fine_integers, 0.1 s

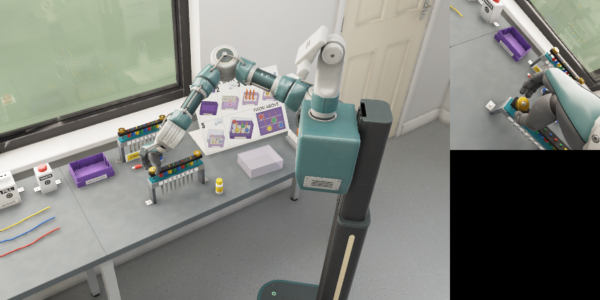R 604 -47 151, 0 -1 -100, 82 -57 0, 34, tips 15 22 124, 23 71 125, 7 72 125, -10 41 65, -21 39 60. Base. Camera 158 1113 1163, 13 -79 -61, -99 -16 1
60399,-4745,15127,27737,14614,-97,3441,1472,2217,12410,2321,7148,12511,650,7166,12519,-1025,4067,6514,-2127,3856,5951,0,0,0

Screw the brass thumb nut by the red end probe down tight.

60421,-4787,15138,25272,18699,31,3415,1455,2167,12413,2321,7195,12510,657,7213,12530,-1029,4071,6564,-2090,3860,5953,7,4,2
